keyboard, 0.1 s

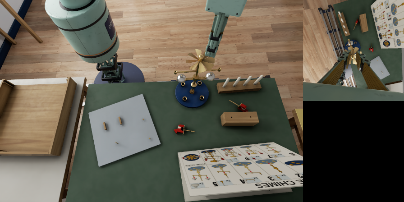R 158 449 391, 1 100 -2, -39 -1 -92, 23. Camera 1602, -9 91 41, 100 10 0

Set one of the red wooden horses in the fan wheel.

> d14 f16 s7 e1
